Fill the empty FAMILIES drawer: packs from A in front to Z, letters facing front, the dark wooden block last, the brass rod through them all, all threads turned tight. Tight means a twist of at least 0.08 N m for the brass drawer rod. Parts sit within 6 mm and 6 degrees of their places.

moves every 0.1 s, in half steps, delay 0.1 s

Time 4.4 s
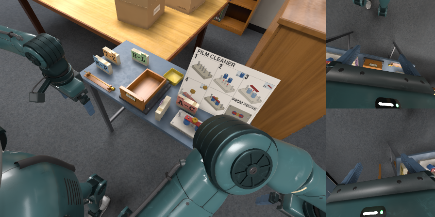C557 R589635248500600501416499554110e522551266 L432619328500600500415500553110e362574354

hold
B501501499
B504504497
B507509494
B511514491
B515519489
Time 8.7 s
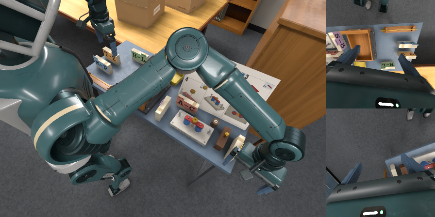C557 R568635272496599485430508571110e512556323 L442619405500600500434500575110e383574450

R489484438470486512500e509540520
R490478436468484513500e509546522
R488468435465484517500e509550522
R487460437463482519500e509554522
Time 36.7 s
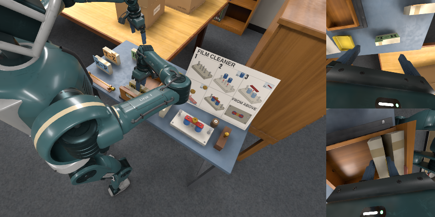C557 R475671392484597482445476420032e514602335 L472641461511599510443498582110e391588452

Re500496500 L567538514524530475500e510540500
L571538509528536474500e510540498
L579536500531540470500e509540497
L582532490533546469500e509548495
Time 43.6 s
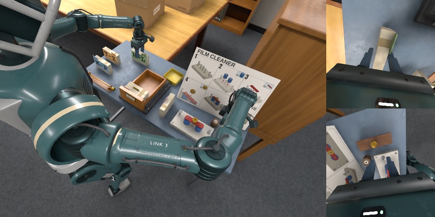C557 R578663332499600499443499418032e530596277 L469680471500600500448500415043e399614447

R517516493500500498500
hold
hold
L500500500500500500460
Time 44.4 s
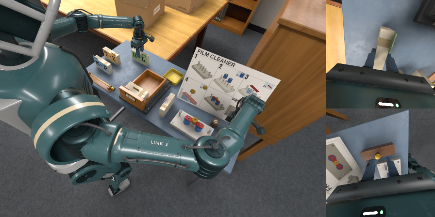C557 R583666329500600500443500418032e530598278 L469680471500600500448500415028e399614447

hold
L500478500
L500454500
L500420500
L499400496
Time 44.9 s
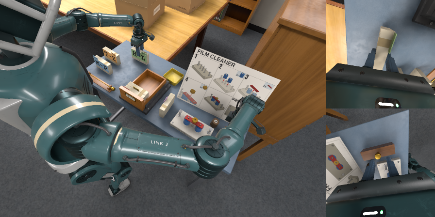C557 R583666329500600500443500418032e530598278 L469675471500600500448500415028e398613448

L503396478498500502500
L507410455497502504500
L511442425497502508500
L515470401495502509500
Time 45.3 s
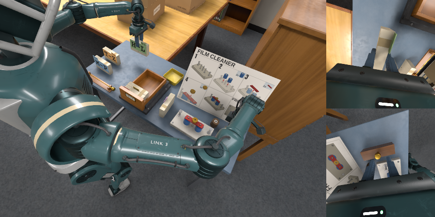C557 R583666329500600500443500418032e530598278 L470655467499600499447499415028e398605450

L519484390492502511500
L519486388492502511500
L517486389492502511500e545494487
L517486389492502511500e543482486
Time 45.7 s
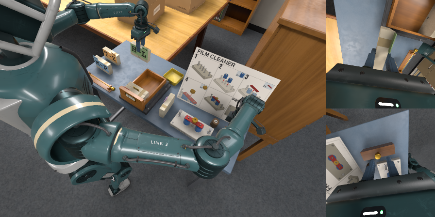C557 R583666329500600500443500418032e530598278 L474650445491600495447491416028e404604448

R500500500 L517486389492502511500e549472483
L517486387492502511500e556470478
Re500494502 L517488387492500511500e559470475
L517492391494500511500e555480470
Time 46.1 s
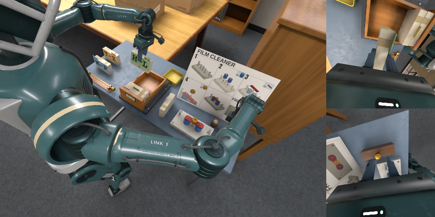C557 R583666329500600500443500418032e530598278 L477648421483598490447482417028e414599445

L516512411495502509500
L512536435495502505500
L505548464495500503500
L502544488
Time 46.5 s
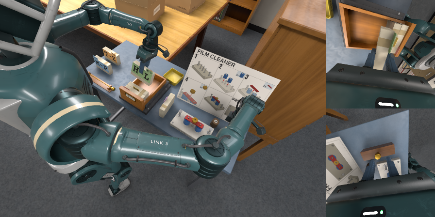C557 R583666329500600500443500418032e530597278 L480650402477596487447476418028e424599438

L500526500
L500508500
hold
hold
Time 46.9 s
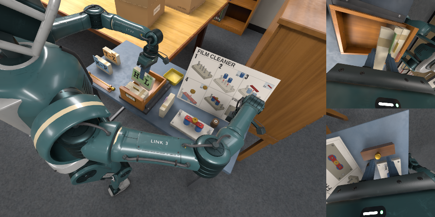C557 R583666329500600500443500418032e530597278 L481657400476596486448475419028e425602438

L503508496500498500500
L503516492502496498500
L502520490
L499518492
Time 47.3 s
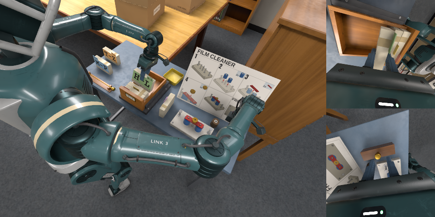C557 R583666329500600500443500418032e530597278 L481659399477596486449476417028e425603437

L501512492
L505506493
L503508496496500497500
L498512502493500493500
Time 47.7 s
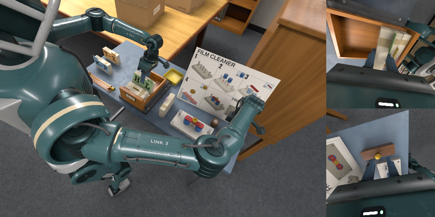C557 R583666329500600500443500418032e530597278 L481661398477596486449476418028e426605436

L497520504494498489500
L495526503494498489500
L494532501493500491500
L494534501495500493500
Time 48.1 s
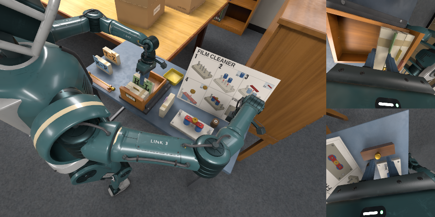C557 R583666329500600500443500418032e530597278 L480666398484597481448476418028e421608439

L494528499497500495500
L496516499
L498508498
L500506498
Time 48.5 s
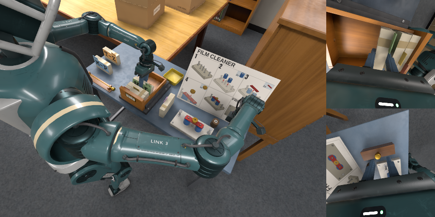C557 R583666329500600500443500418032e530597278 L479672398487597479447475419028e418611440

hold
hold
hold
L500500500500500500510
L500500500500500500505
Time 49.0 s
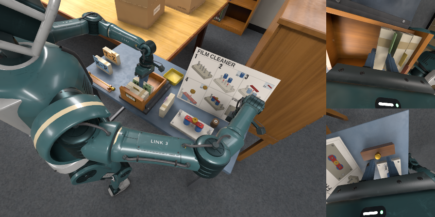C557 R583666329500600500443500418032e530597278 L479672398487597479447475419028e418612440

hold
hold
L500490500
L498472500
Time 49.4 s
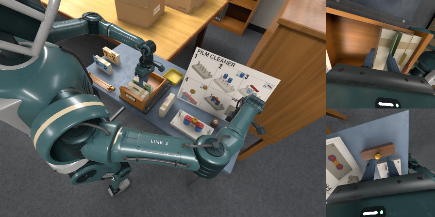C557 R583666329500600500443500418032e530597278 L479672398487597479447475419033e418612440

L495448503500500500515
L491426507502500500500
L472432522504502499500
L443466542505502497500
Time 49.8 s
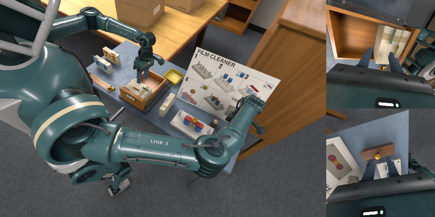C557 R583666329500600500443500418032e530597278 L478660399487597480447477419048e418607441

L422498559507502497500
L415508564507502497500
L416510562507502495500
L416510560507500495500
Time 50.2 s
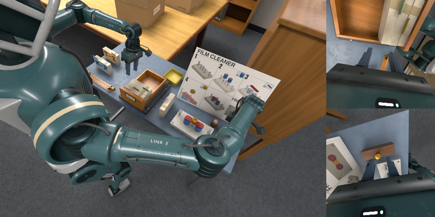C557 R583666329500600500443500418032e530597278 L462659411490598485445482419048e402604449

L416510560507502497500
L418510562509502497500
L418510562509502495500
L418508562507502495500
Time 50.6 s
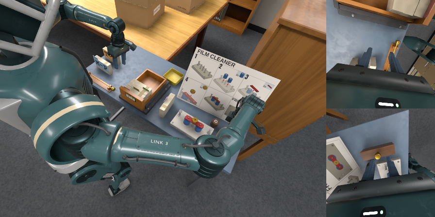C557 R583666329500600500443500418032e530597278 L444661424494599491443489418048e379603452

L418508562507502497500
L418510562509502497500
L418510560509500495500
L420508559507500495500
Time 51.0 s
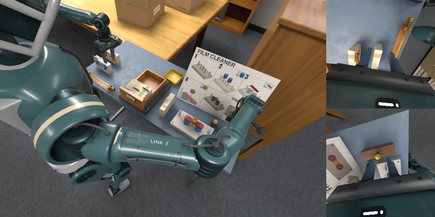C557 R583666329500600500443500418032e530597278 L427663437497600496442495419048e357600449

L432506550507502497500
L450506537504502499500
L470504522
L488500510
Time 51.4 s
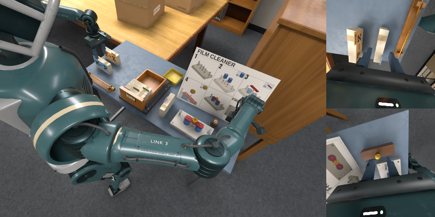C557 R583666329500600500443500418032e530597278 L413664447500600500441500419048e340597443

hold
hold
hold
L502520500502498498494
L504540501
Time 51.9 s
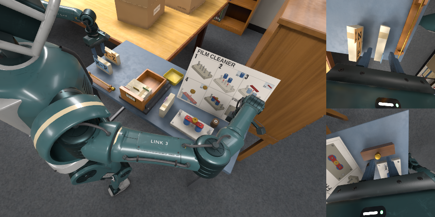C557 R583666329500600500443500418032e530597278 L413664447500600500441499419048e339596442

L502554498500498500500
L502556498
L500552498
L500540500
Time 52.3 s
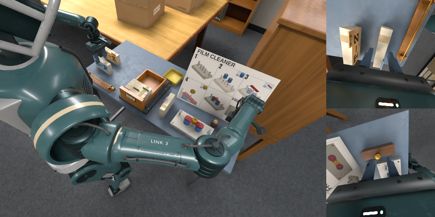C557 R583666329500600500443500418032e530597278 L413674447500600500442500418042e341599443

L500522500
L500508500
hold
L500500500500500498460
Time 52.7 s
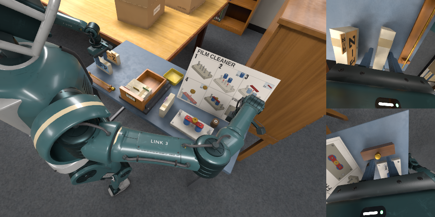C557 R583666329500600500443500418032e530597278 L413680447500600500442500418042e342600443

L500500500500500500460
L500500500500500500462
hold
hold
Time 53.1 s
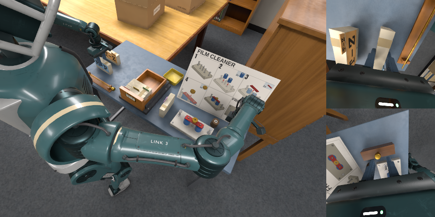C557 R583666329500600500443500418032e530597278 L413680447500600501442500418028e342600443

hold
L500478500
L500452500
L500420502
L502400498
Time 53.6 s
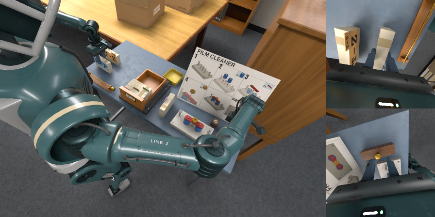C557 R583666329500600500443500418032e530597278 L413675447501600501442501418028e341599443

L518398489500500502500
Re502500500 L538412477497500506500e539490522
L567442462495498507500e577494540
L588470453495498509500e608506545
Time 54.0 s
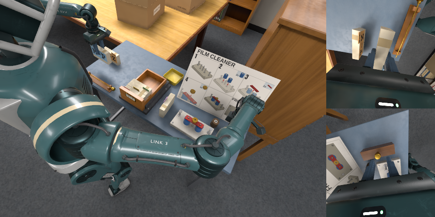C557 R583666329500600500443500418032e530597278 L417655445499600500442499418028e343596444

L597486446495498509500e621510541
L598490444495498509500
L596490444495498509500
L598488444495498507500
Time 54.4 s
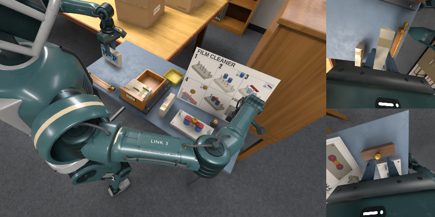C557 R583666329500600500443500418032e530597278 L436651434492600496444492417028e367597452

L598488444495498507500
L597488446495500509500
L598488444495500509500
L598488444495498507500
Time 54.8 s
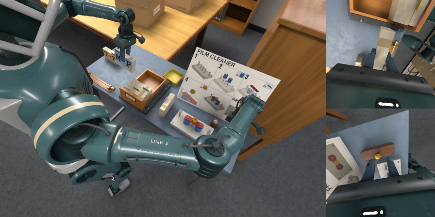C557 R583666329500600500443500418032e530597278 L457648422485598492446485417028e395598451

L596488444495498507500
L593494447495498507500
L577514457495498505500
L557538468495498503500
